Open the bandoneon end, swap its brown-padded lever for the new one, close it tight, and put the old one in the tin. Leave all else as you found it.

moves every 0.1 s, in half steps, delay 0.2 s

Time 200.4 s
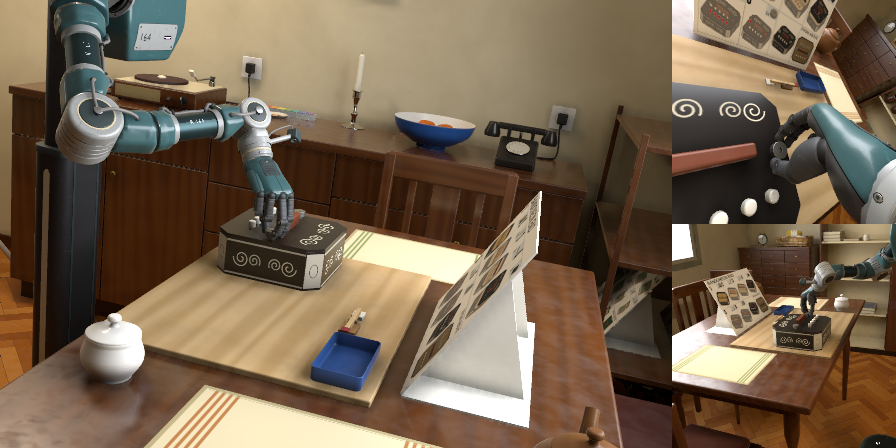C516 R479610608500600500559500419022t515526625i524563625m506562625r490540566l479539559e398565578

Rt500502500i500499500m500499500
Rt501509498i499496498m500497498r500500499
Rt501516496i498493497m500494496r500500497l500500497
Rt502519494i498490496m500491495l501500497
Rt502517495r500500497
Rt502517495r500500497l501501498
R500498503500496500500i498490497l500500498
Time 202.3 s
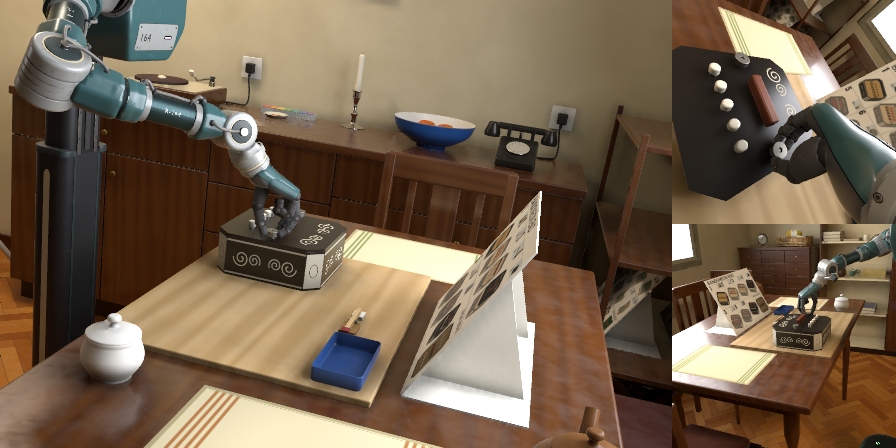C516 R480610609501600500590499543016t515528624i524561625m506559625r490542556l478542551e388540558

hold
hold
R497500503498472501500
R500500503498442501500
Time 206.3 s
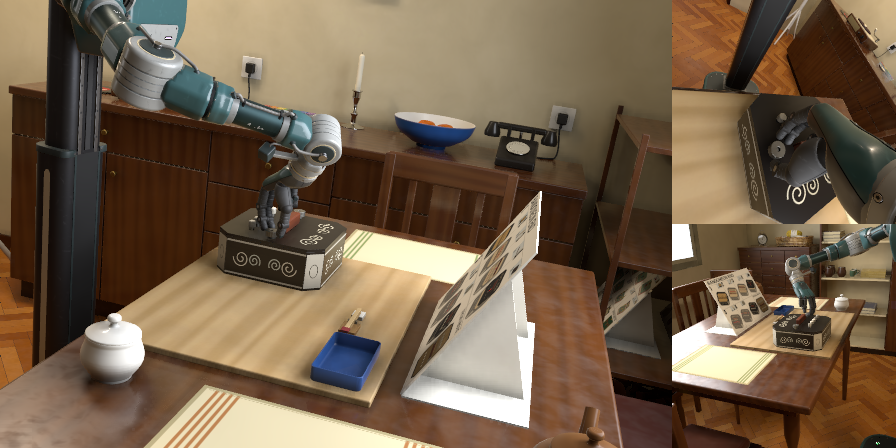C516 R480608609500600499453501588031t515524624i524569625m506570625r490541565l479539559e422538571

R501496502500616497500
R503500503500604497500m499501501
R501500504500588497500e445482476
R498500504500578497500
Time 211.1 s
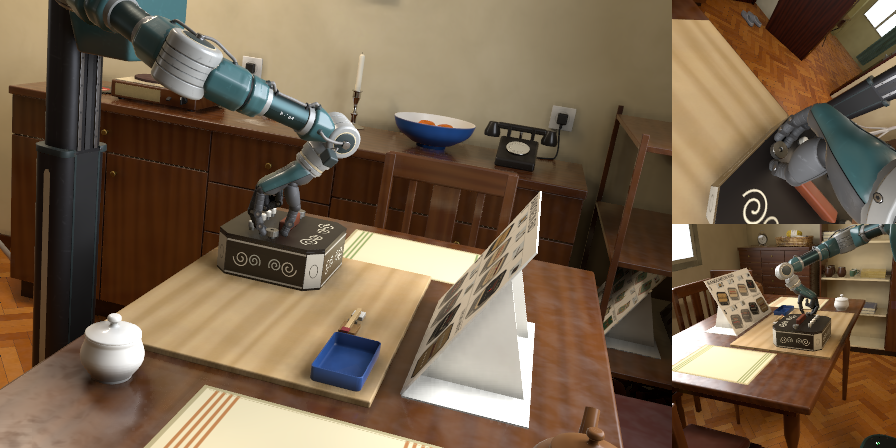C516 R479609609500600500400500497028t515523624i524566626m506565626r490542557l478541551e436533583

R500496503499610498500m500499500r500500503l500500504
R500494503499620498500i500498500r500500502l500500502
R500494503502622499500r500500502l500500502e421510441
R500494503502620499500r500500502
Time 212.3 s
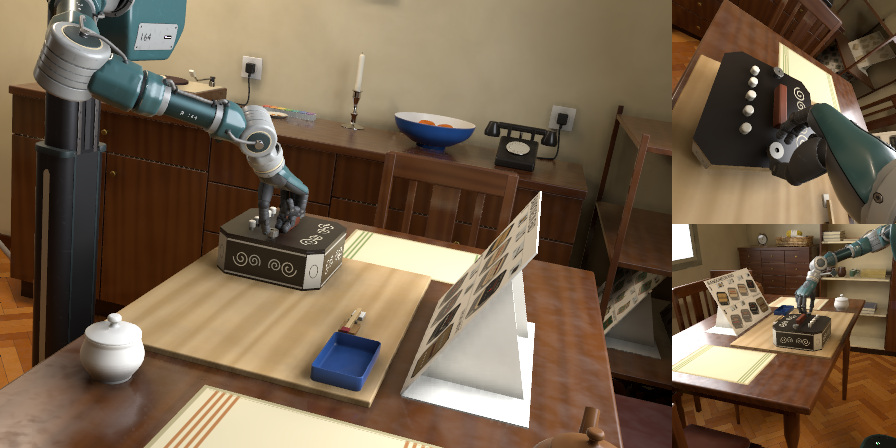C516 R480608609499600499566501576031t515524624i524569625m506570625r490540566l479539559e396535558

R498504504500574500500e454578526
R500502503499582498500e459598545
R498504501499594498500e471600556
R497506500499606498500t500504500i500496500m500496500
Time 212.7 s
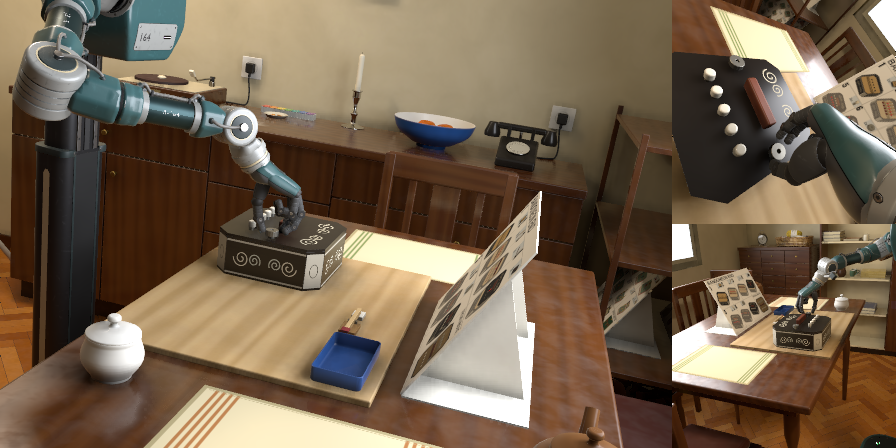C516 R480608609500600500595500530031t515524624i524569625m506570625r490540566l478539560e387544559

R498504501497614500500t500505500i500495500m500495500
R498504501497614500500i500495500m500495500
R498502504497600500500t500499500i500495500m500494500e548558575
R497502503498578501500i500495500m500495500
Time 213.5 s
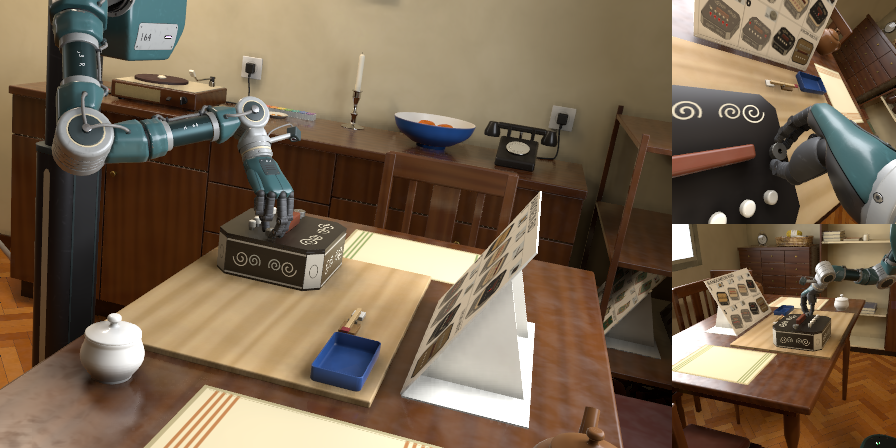C516 R480609608501600500559499419021t515524625i524561626m506560626r490540566l478539560e393573585

R500502506498490501500t501516496i499494497m500495496r500500497l501501498
R500502506498462501500t501521494i498490496m499492495
R501500504501430502500t501516497i499492498m499493497l501501497
R501498504501402502500t501514497r500500497e455440422
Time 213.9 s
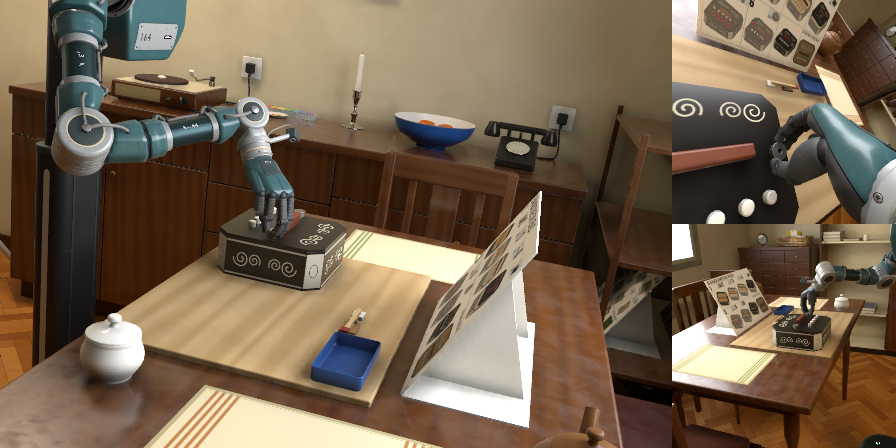C516 R480609608501600499564499423018t515527624i524560625m506559625r490540564l479539559e393573585

R501498504501388502500t502516496i498491497m500493497l500500498
R498500504500390500500t502518495i498490496m500492496r500500497l500500498
R498500504500398500500r500500497l500500498
R500500506501406502500t501518495l500501498e516414447
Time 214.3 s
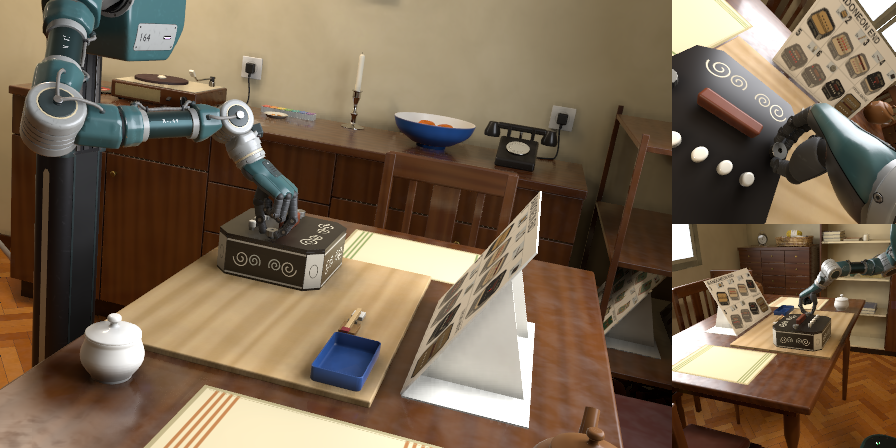C516 R480609608500600499599500485017t515527624i524560626m506558625r491540561l479540556e385562571

R500500506503414500500r499501497l500501498e537404451
R498500504503422500500e547408463
R498500501501426502500l500501498e549430480
R498500501500426500500
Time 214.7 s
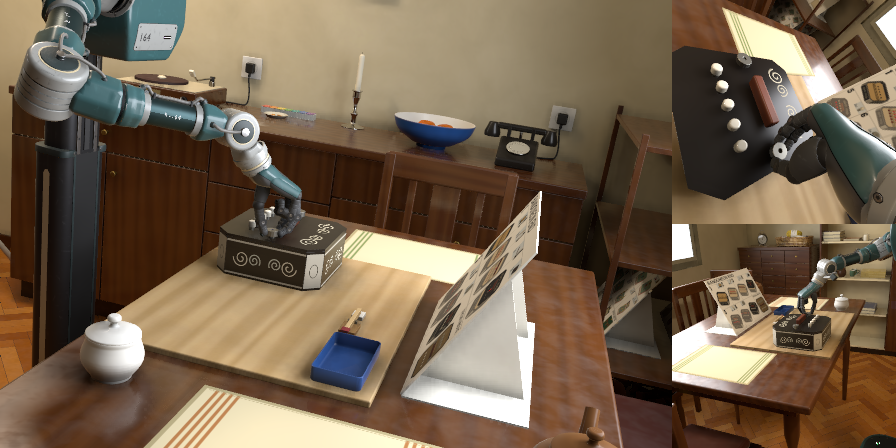C516 R480609609500600499587500550017t515527624i524560625m506558625r490540558l478541553e388544560

R498498501500424500500r500501499
R497500503501416502500
R498500504500400503500
R498500504498386501500t499517495i498489497r500502499l500500499
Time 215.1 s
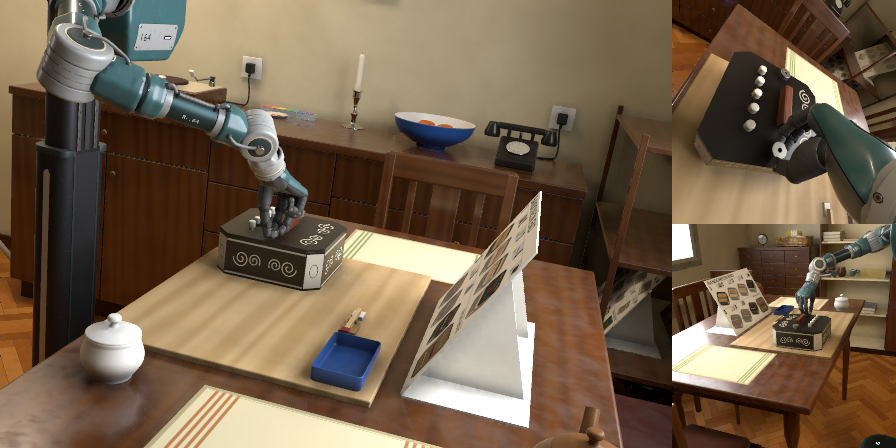C516 R480609609500600499547500588017t516528624i524561625m506558625r490541557l478542552e397536558

R497500503498380501500e598502551
R497498503500380503500
R498500501500378503500
R498500501498378501500e586488561
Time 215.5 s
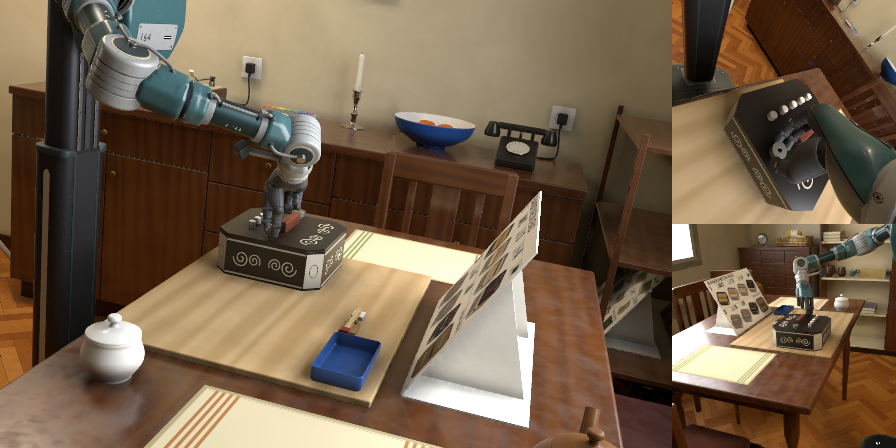C516 R480609609501600500467501594017t515528624i524561626m506559625r490543556l478542551e413538566

R498498501497378503500
R498498501497386503500t499509498i499493498m500496498
R498498501498404501500t500501500i500499500m500499500e540484535
R498498501497430500500t500499500i500501500m500501500
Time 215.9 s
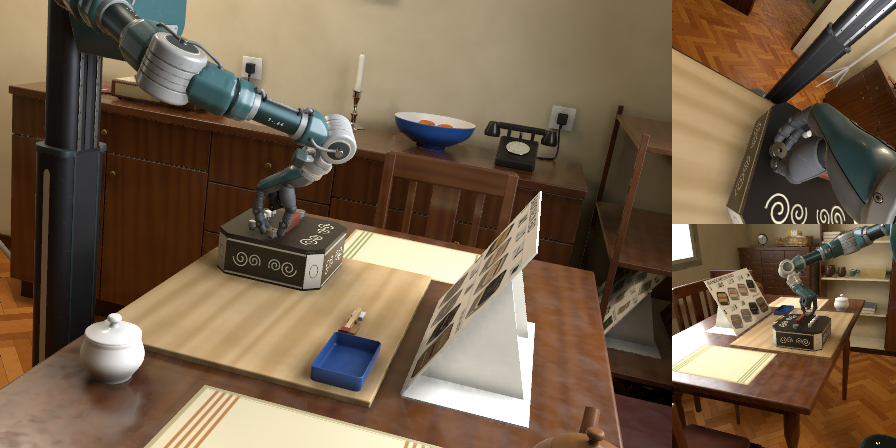C516 R479609609501600501406500534017t515528624i524561626m506559625r490543556l478542551e430536578

R500498503497464500500t500499500i500502500
Rt500498499i500502499m500501499
Rt500497500i500502500m500502500
R500500503498514501500t500495500i499507499m500509499r500499502l500499501
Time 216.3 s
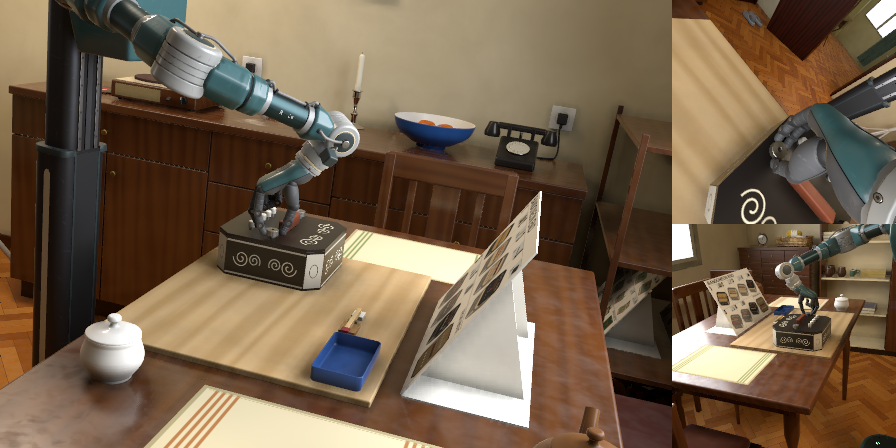C516 R479609609501600500400501493021t515527624i524564626m506561626r490543556l478542551e436533582

R500500503500546500500t500498501i500506500m500510500r500498506l501498505
R500498503500576500500i500503500m500507500r500499504l501499504
R498496501500600500500t500501500m501501500r500497504l501498504e462514467
R500496503499614498500i500499500r500498504l500499504
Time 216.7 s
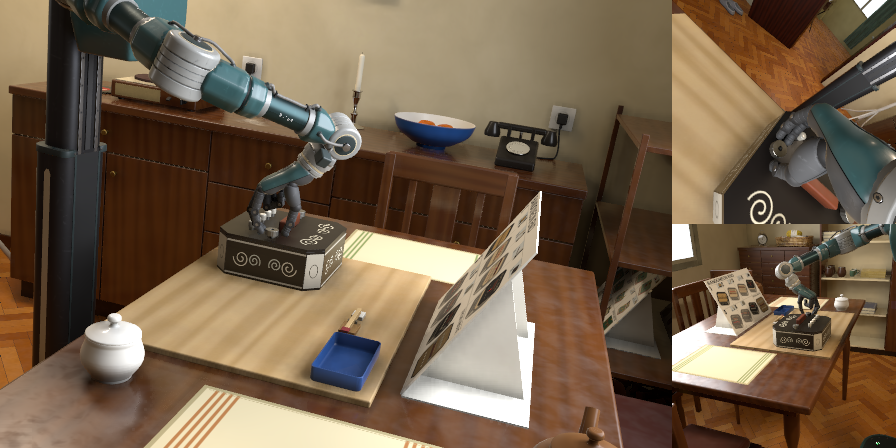C516 R480609609500600500401500515032t515523625i524570626m506570625r490542559l478540554e435534582

R500494503499620498500l500499504e429512444
R498494504502622499500
R500492503500620497500r500500502e407504440
R498494501500618497500e403498444
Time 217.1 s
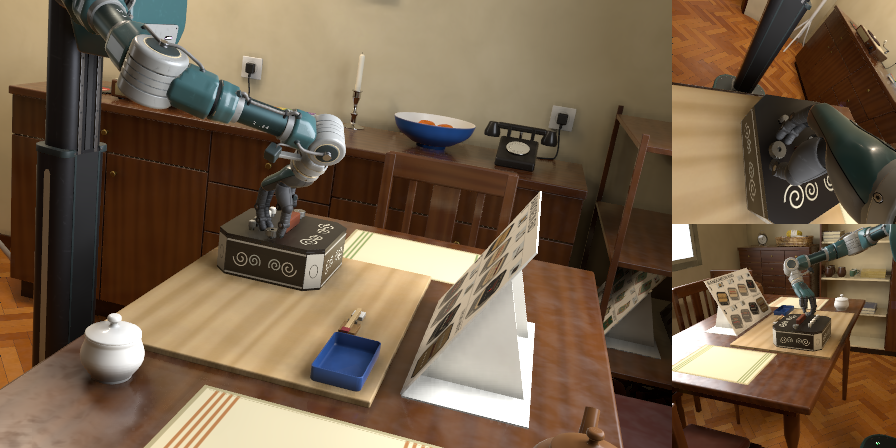C516 R480608609500600499446501584030t515524624i524569626m507570625r490539564l478539558e424537573

R498496501500618497500r500501501l501500501
R504498499502612496500r500501501
R503500503502594496500m499500501e438484474
R500500503500580497500
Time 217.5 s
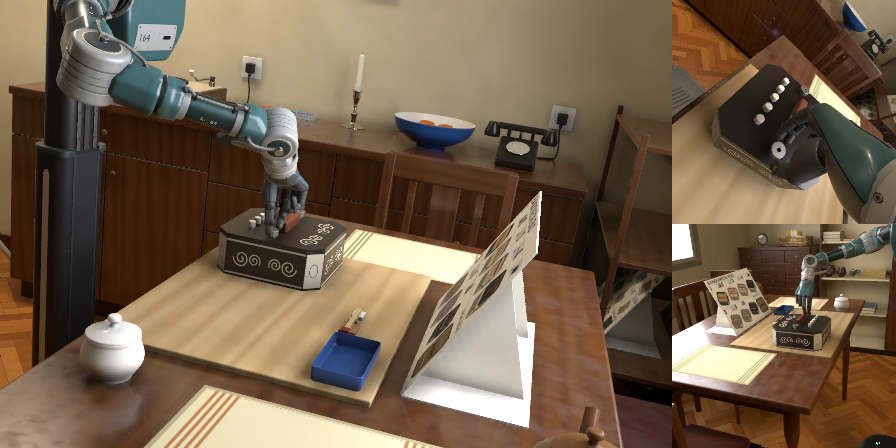C516 R480607609499600499530501595030t515524624i524569626m507569625r490540565l479539559e404537561

R497500505499574498500e460500490
R497500505499574498500e456536503
R497500505500574497500e452566517
R498502504500576497500e456586532
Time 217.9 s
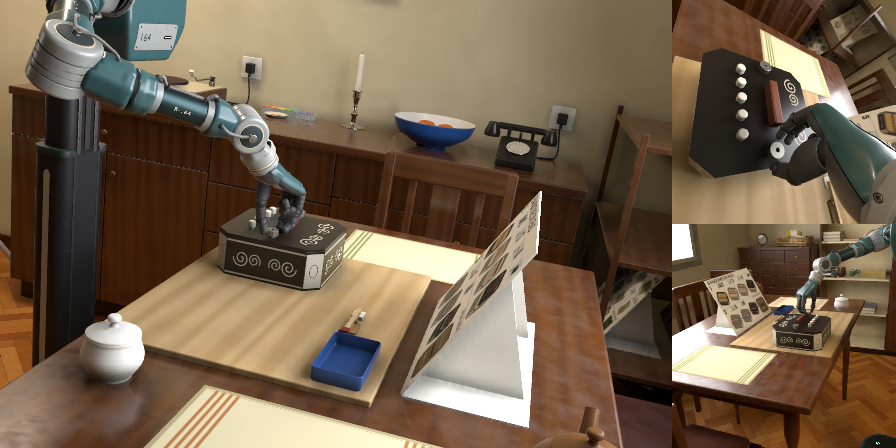C516 R480607609499600499579501562030t515524624i524569626m506569626r490540566l479539560e393535557

R500504503499586498500e463600549
R500504500499598498500t500501500i500498500m500499500
R497506500499610498500t500505500i500494500m500494500
R498506501499616498500i500494500
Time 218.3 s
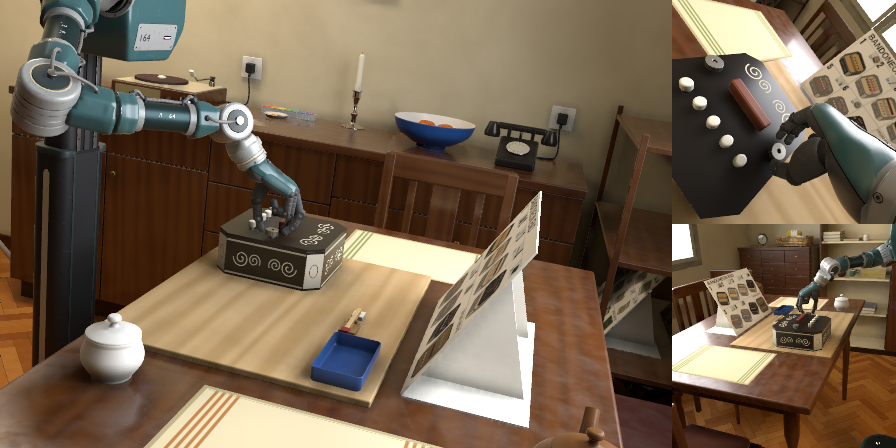C516 R480608609500600500600500506030t515524624i524569626m506569626r490540566l479539560e384552563

R497504503497610500500t500505500i500494500m500494500
R497502503498594501500t500499500i500494500m500494500
R498500504498562501500t501499500i500494500m500494500e538532549
R498500504498528501500i500499499m500494499
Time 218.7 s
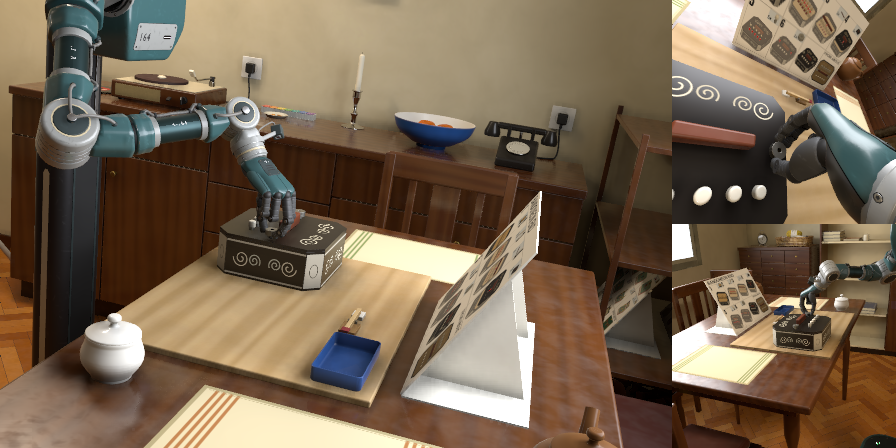C516 R479609608501600500574500432021t514527625i524563626m506562626r490540566l479539560e388569578

Rt502507499i499497499m500498499
Rt502515497i499494498m500496497r500500498l500500498
R498500504498480501500t502521494i498490497m500493496r500500497l500500497
R501500504498448501500t502521494i498489496m499491495
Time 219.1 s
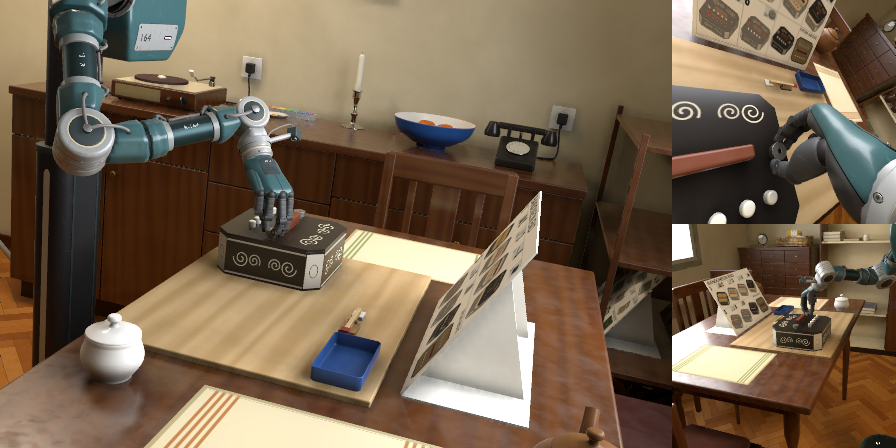C516 R479609608501600500559500419019t514526625i524561626m506560626r490540566l479539560e393573585

R503500503498416501500i498488496m499490496r500500497l501500497
R503500503501394502500r500500497e456430420
R501498504501388502500l501501498
R498498504501394502500m500492496r500500497l500500498
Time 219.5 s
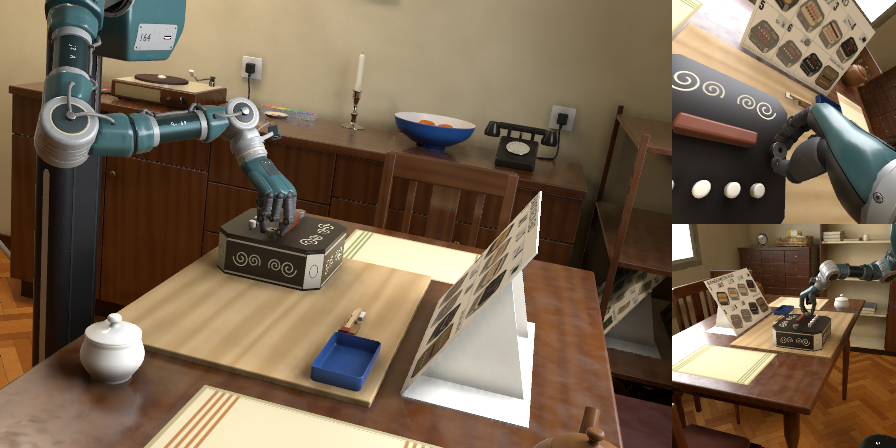C516 R480609608500600499588500453016t514528624i524560626m506559625r490540562l479539556e388568577

R500500506500400500500e499424446
R500500506503410500500t501520494r500501497l500500498e521414451
R498500504503420500500e538408458
R498500504501424502500e548414470
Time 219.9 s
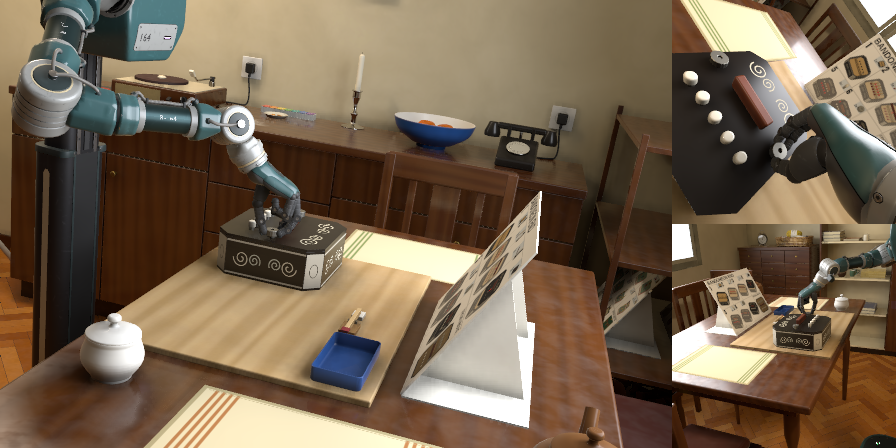C516 R480609609500600499596500528016t514528625i524560626m506558625r491540559l479539554e384552563

R498500501500424500500r499501498l500501499
R498500501500426500500
R497498503501424502500e543502514
R497500503500410503500m500492497r500502499l500501499
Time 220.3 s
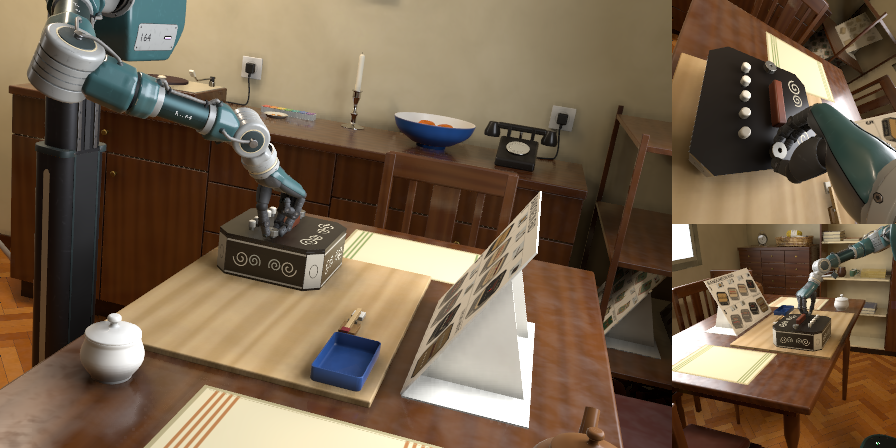C516 R480609609500600499566500575016t514528624i524560626m506559625r490541557l479540552e394536557

R498500504500394503500
R498500504501384502500
R497500503501378502500e598502554
R497500503498378501500
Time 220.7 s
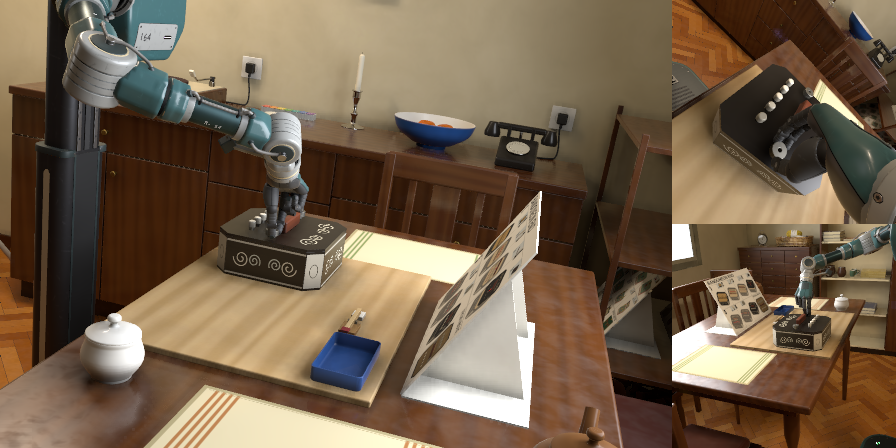C516 R480609609500600500502500600016t514528624i525560626m507559625r490543556l478541551e405538562

R497500503497378503500
R497498500497378503500e580484561
R497498500498380501500t501516495i498489496m499492496
R498498501498392501500t501507499i499496499m500497499
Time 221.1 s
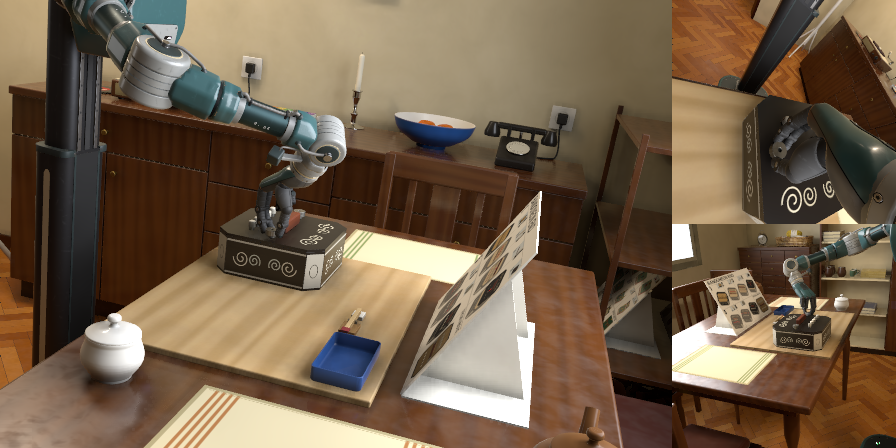C516 R479609609501600501423500564016t514529624i525560626m507559625r490543556l478541551e425537573

R498498501496410501500t500499500i500501500m501500500e533484530
R498498501496444501500m500501500
Rt500498500i500501500m500502500
R498500501498496501500t500498500i500502500
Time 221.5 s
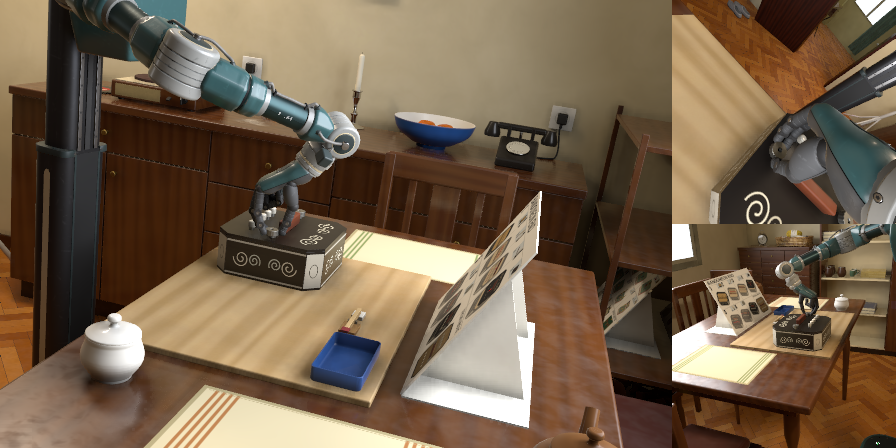C516 R479609609501600500400501497019t514527625i525562626m507561626r490543556l478541551e435533581

R500500503t500496500i500505500m500505500
Rt500495500i499508499m500509499r500499502l501498503
Rt501498500i499505499r500498506l500498505
Rt501501500m500504500r500498504l500499504
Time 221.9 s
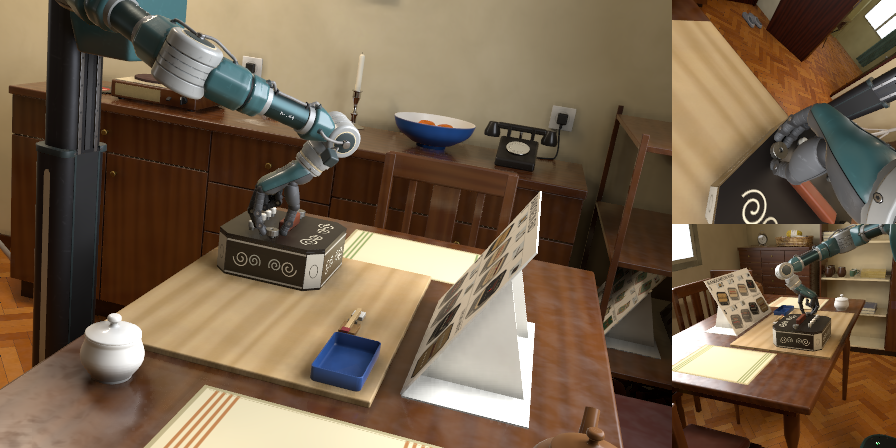C516 R479609609500600500400500493026t514524625i525566626m507564626r490543556l478541551e436533582

Rr500499506l500500502
R498498504499526498500m500499500r500499505l501500502
R498498504499558498500
R500498500502588499500e471514475
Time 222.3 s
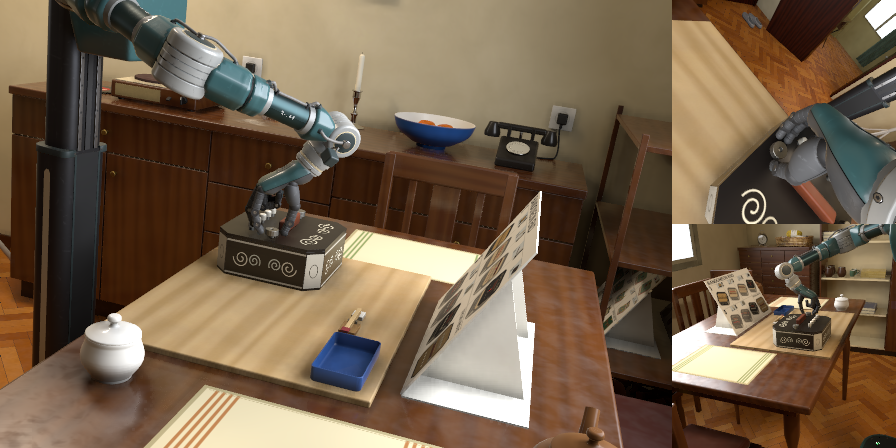C516 R479609609500600500400500495031t515524625i524569625m507570626r490541562l478540556e436533583

R500496500502608499500r500500501l500500502
R498494501500618500500e439514449
R500494503500620500500l500500502
R501494502500620497500e413508440
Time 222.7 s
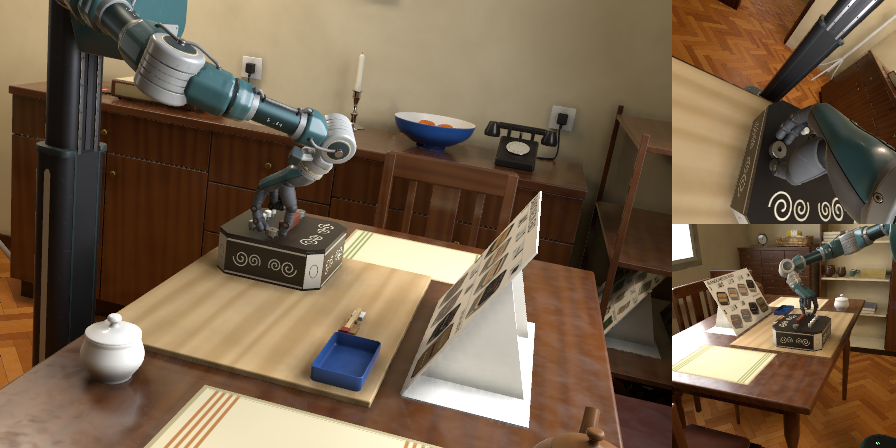C516 R480608609500600500420500560030t515524625i524569625m507570625r490540566l479539558e430536577

R500494503500620497500
R498494501500620497500
R498496501500616497500e407490455
R504498499500604497500
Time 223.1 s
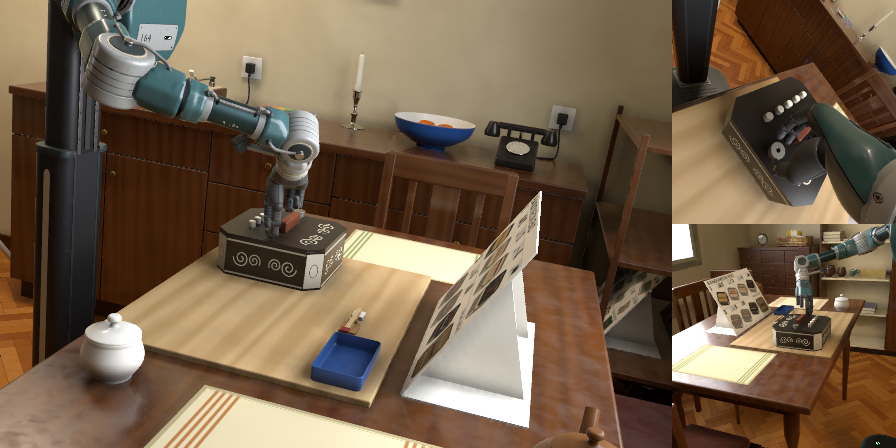C516 R479607609499600499495501600030t515524625i524569625m508570625r490540566l479539559e412537565

R503500503500588497500m499500500
R498500504500578497500
R497500505500574497500e458512494
R497502505500574497500e454546507
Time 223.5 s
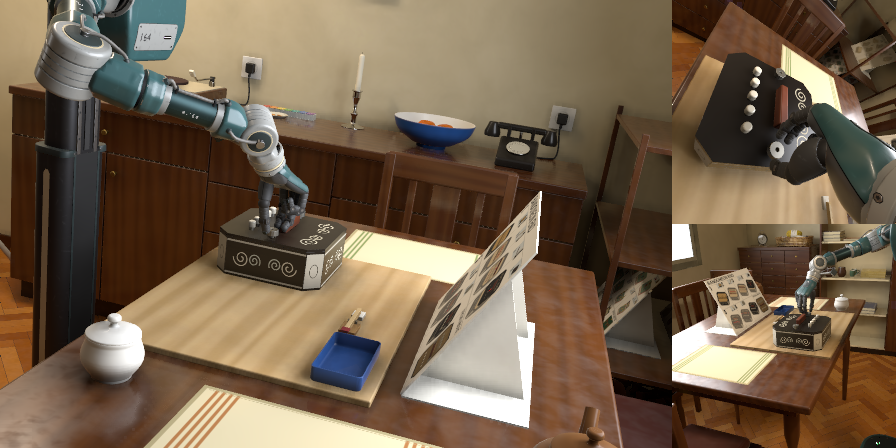C516 R480607609499600499563501577030t515524625i524569625m506569625r490540566l479539559e396535558

R498502504500574497500e453572522
R500502503499580498500e457594539
R498504501499592498500e471600553
R497506500499602498500t500504500i500497500m500498500
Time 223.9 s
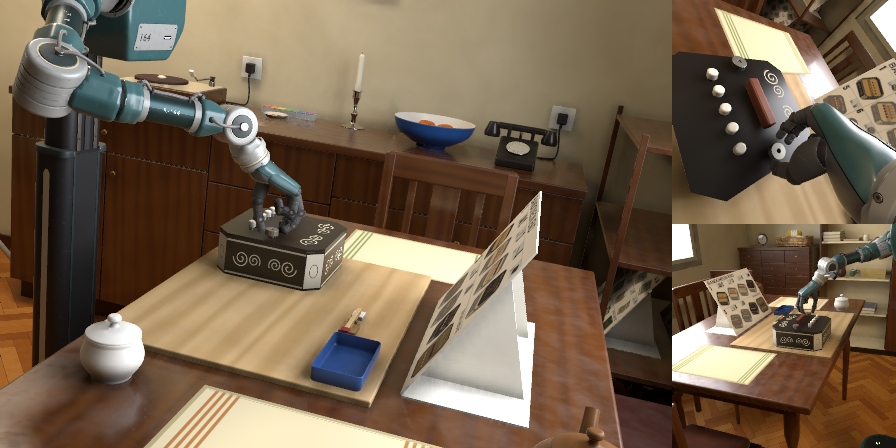C516 R480607609500600500594500533030t515524625i524569625m506569625r490540566l479539559e387543559

R498504501499612498500t500506500i500495500m500495500
R500502503499616498500t500506500
R500502503497604500500t500501500i500495500m500495500
R498502501498584501500i500495500m500495500e547544565
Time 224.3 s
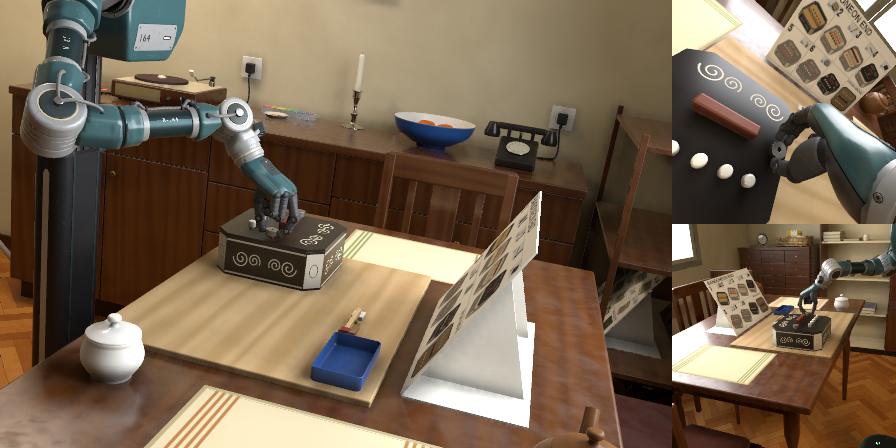C516 R480609608501600501590500457024t515527625i524566625m506566625r490540566l479539559e385562571

R498502504498548501500i500495500m500495500
Ri500495500m500495500
R498500504498502501500t502503499i500499500m501500500
R498500504498496501500t502511498i499497499m500498499r500500499
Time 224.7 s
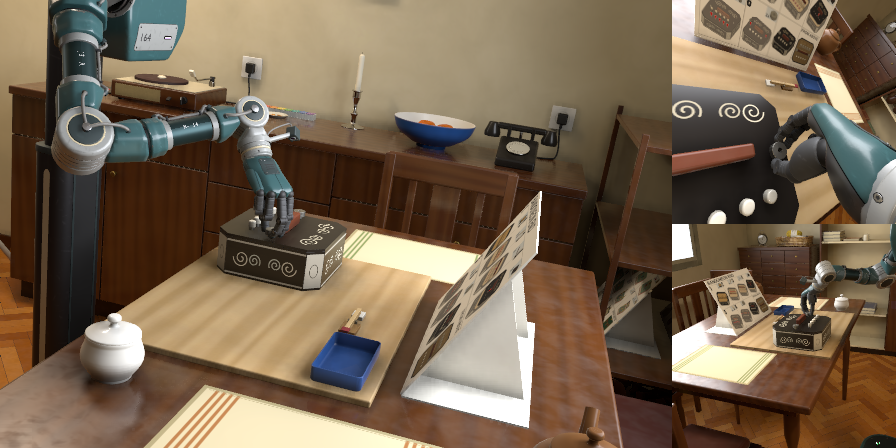C516 R479609608501600500559500419020t513526625i524561626m506561625r490540566l479539559e393573584

R498500504498468501500t503518495i498493497m500495497r500500497l500500497
R500498503498436501500t503522494i498490497m499491496l501500497
R503498503501406502500t503520494i498490496r500500497
R503498503501390502500i498489496r500500497l501501498e456426420
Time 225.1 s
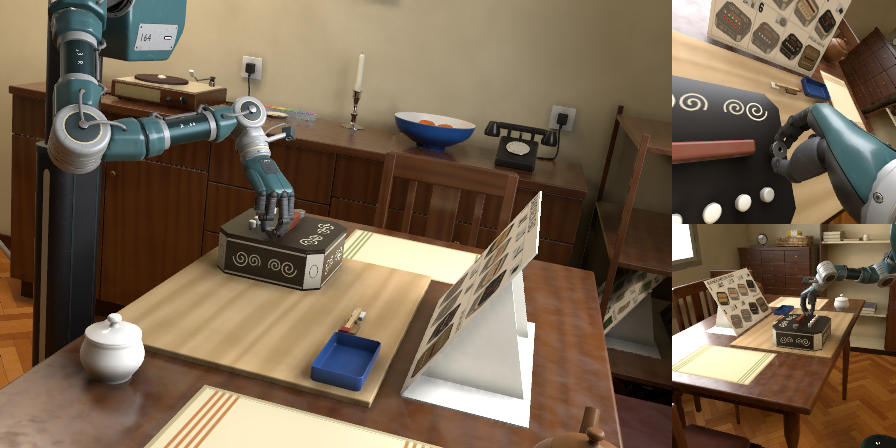C516 R479609608500600499571499430017t514529624i524562626m506560625r490540564l479539558e392572582

R501498504500388500500t502519494l500500498
R500498506500394500500r500500497l500500498
R501498507503404500500t501519494r500500497l500500498e509418448
R500498506503414500500e531408453
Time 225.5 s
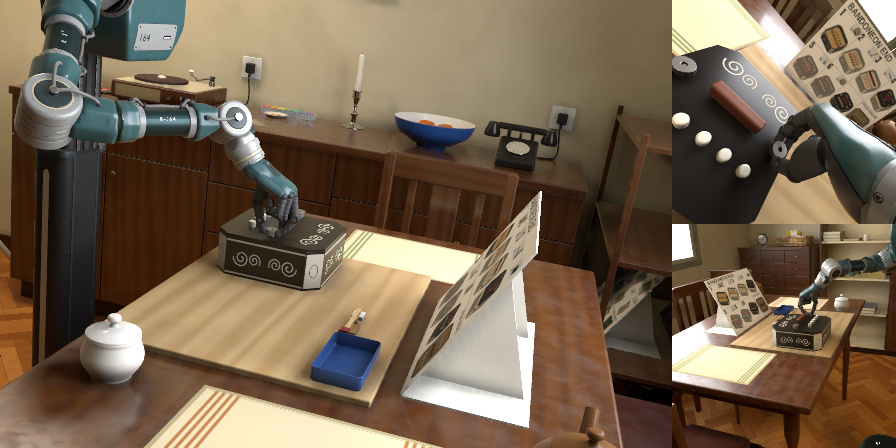C516 R480609608500600499600500500016t515529624i524562625m506559625r490540561l479540555e384558568

R500498506503420500500t501519494r500501498l500501498e544410463
R498498504501424502500e550428479
R498498504500426500500
R498498504500426500500r499501499l500501499
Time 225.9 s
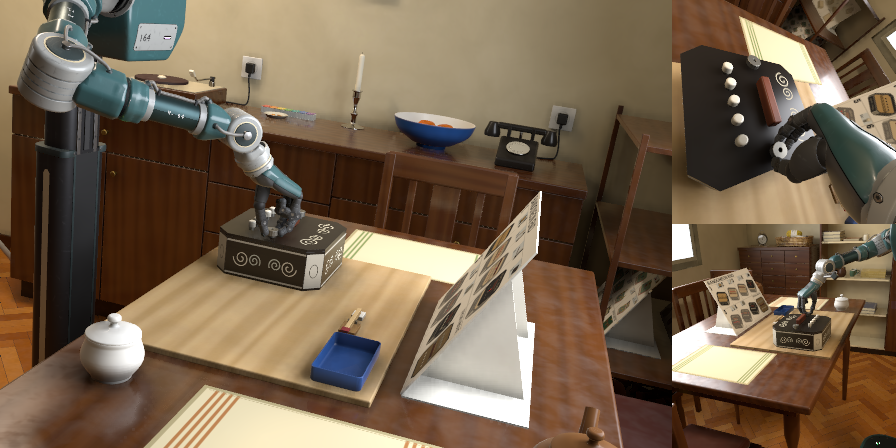C516 R480609609500600499580500559016t514529624i523561625m506559625r490541558l479540553e390540558

R498498504501418502500
R498498504501404502500e567510527
R497498505501390502500t500519494r500501499
R497498505498382501500
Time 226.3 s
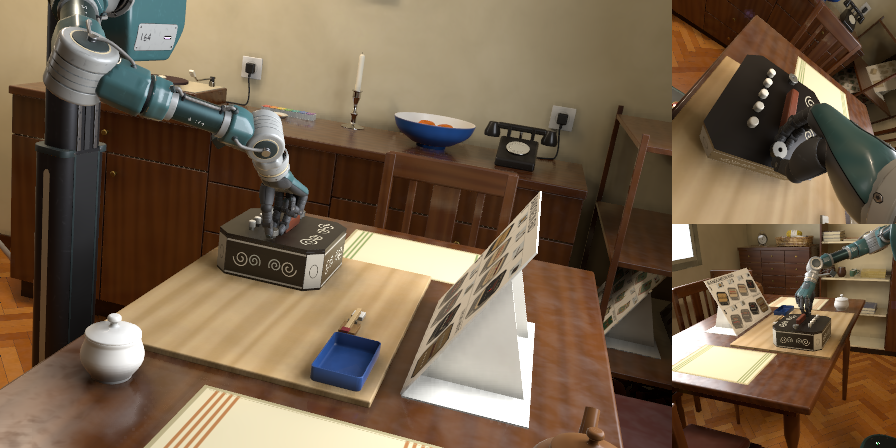C516 R480609609500600499534500594016t514529624i524561625m506559625r490541557l478542552e399537559

R497498505498380501500e597498556
R497498503498380501500
R497498503498378501500
R497498503498378501500e575482557
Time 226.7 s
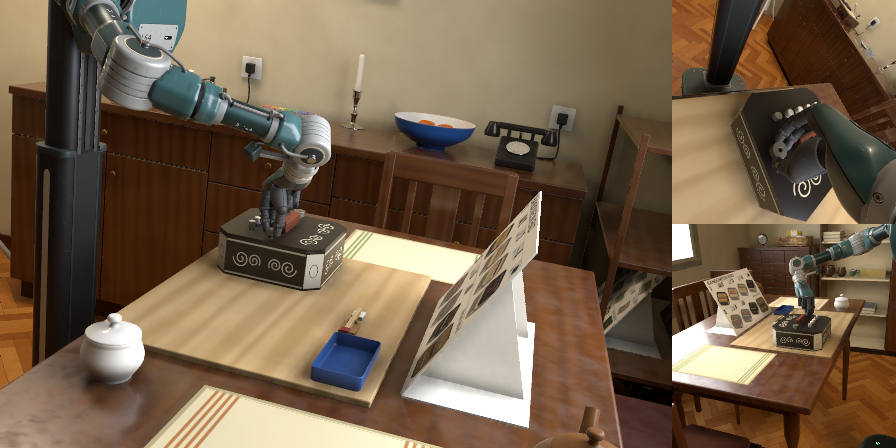C516 R480609609501600500451500587016t513529624i524561625m506559625r490542556l478542551e417538568

R497498503498384501500t500512497i499493498m500495498
R498498501497400500500t500503500i500498500m500499500
R498498501497424500500t500499500i500501500m500501500
R498498501497458500500t500499500i500501500m500502500
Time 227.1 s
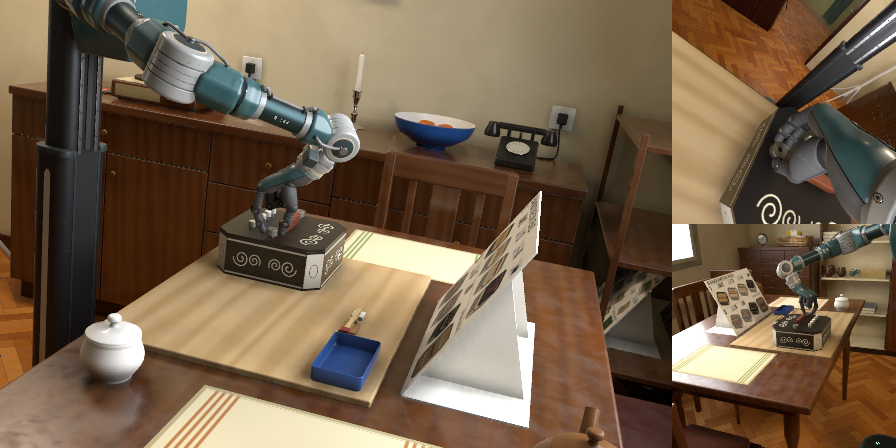C516 R479609609500600501402500519017t513529624i524562625m506560625r490542556l478542551e433535580

Rt500498499i500502499
Rt500498500i500502500m500503500
R500500503500510500500t500495500i500506500m500507500r500499502l500499501
R500498503500538500500t501497500r500497503l500498504e493502495
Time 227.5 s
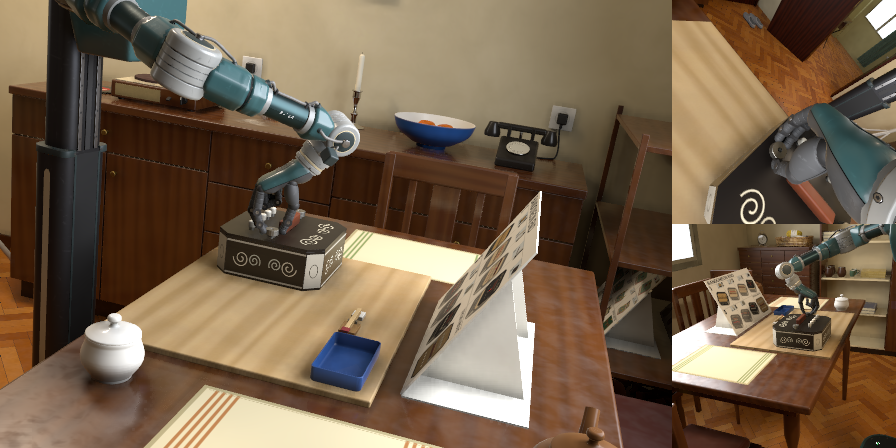C516 R479608609500600500400500493021t513526624i524564625m506562625r490542556l478542551e436533582

R500498503500570500500t501499500m500505500r500499506l500499503
R500498503499598498500r500499504l501498503
R498498501500614497500t501501500r500500503l501499504e448516455
R498494501500620497500r500500502l501499504
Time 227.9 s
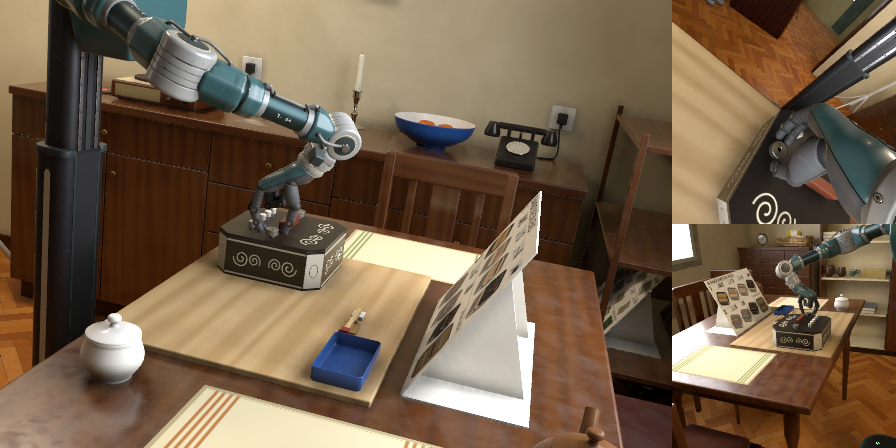C516 R480608609500600500404500529030t514523624i524569626m506569625r490540561l478540555e434534581

R500492503502620499500m501500500r500500502l500501503
R500494503502620499500r500500502l500500502e411506441
R501494502500620497500r500500502
R498494501500618497500r500500502
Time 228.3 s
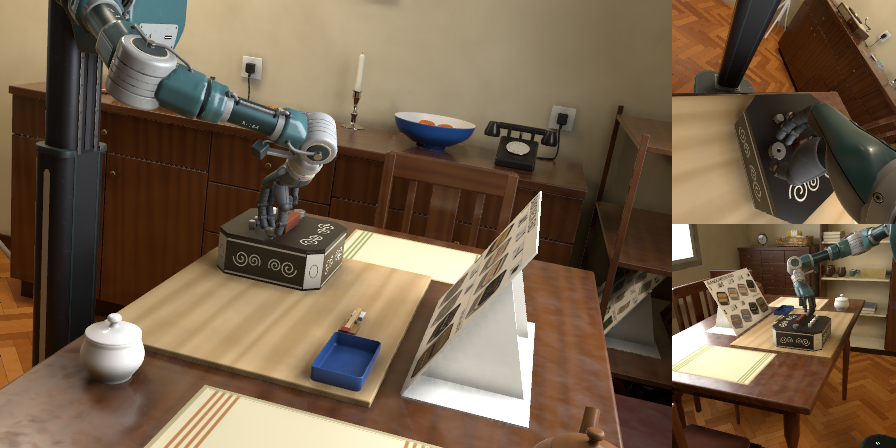C516 R480607609500600499461500592030t515524624i524569626m506569625r490540564l479539559e420537570

R501496502500612497500e414488460
R500500503500596497500
R500500503500582497500
R498500504500576497500
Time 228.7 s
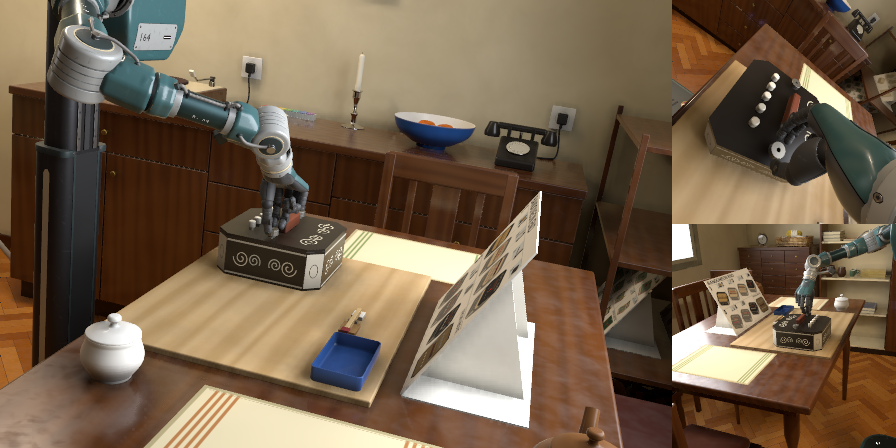C516 R480607609499600499543501590030t515524624i524569626m507569625r490540566l479539560e401536559

R497500505500574497500e456524498
R498500507500574497500e452562514
R498502504499576498500e454584529
R500502503499584498500e461600546
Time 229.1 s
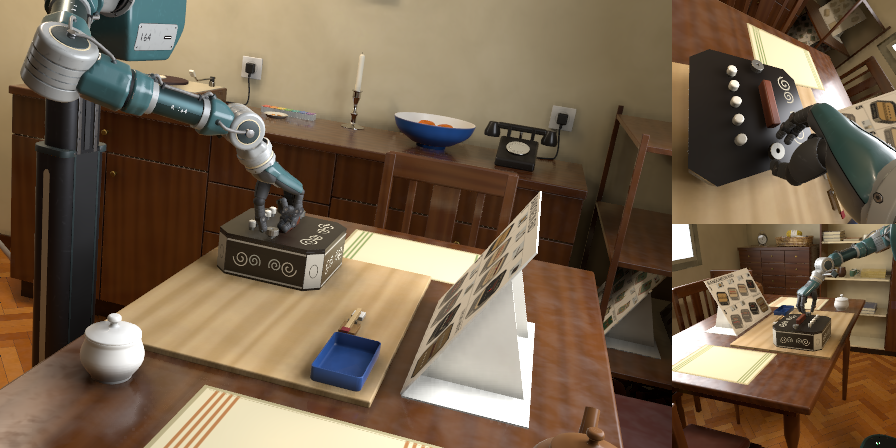C516 R480607609500600500585501553030t515524624i524569626m507569625r490540566l479539560e391536557

R498504501499596498500
R497506500499608498500t500505500i500494500m500496500
R500504500499616498500
R498504501499612498500t500505500i500494500m500495500
